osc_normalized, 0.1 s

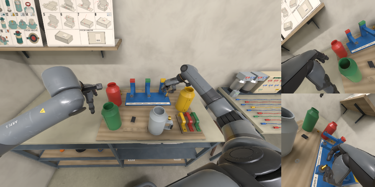R 603 -400 187, 2 5 -100, 58 82 5, 7, tips 17 30 107, 25 63 109, 6 44 74, -13 40 66. L 514 96 333, 0 0 -100, -100 0 0, 96, tips 17 13 122, 29 -106 123, 6 -107 125, -18 -107 121. Base. Head -18 42. Camera 130 -26 683, 71 -23 -67, -31 -95 0

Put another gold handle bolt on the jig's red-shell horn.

[0.001, 0.002, 0.019, 0.000, 0.000, 0.000, 0.86, 0.000, 0.000, 0.000, 0.000, 0.000, 0.000, 0.000, 0.000, 0.000, 0.000, 0.000, 0.000, 0.000, 0.000, 0.000, 0.000, 0.000, 0.000, -1.00, 0.000, 0.000, 0.000, 0.000, 0.000, 0.000, 0.000, 0.000, 0.000, 0.000, 0.000, 0.000, 0.000, 0.000, 0.000, 0.000, 0.000]
